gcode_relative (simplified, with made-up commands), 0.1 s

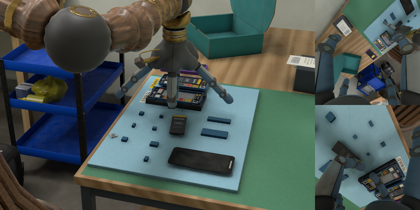R 601 56 44, 1 0 -100, -10 99 0, 23, tips 0 -21 163, 146 0 158, 0 22 163, -146 0 158. L 739 285 449, 0 0 -100, 0 -100 0, 195, tips 0 110 179, 110 0 179, 0 -110 179, -110 0 179. Camera 793 -1041 629, -18 86 -47, 98 22 1

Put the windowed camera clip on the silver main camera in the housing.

T1 G91 G1 X-14.5 Y-18.5 Z0.8 A0.4 B0.0 C4.3 S17.9
T1 M100 (thumb) 0.0 -0.2 -1.0
T1 M100 (middle) 0.1 -0.2 -1.6
T2 G91 G1 X-0.1 Y-0.8 Z0.1
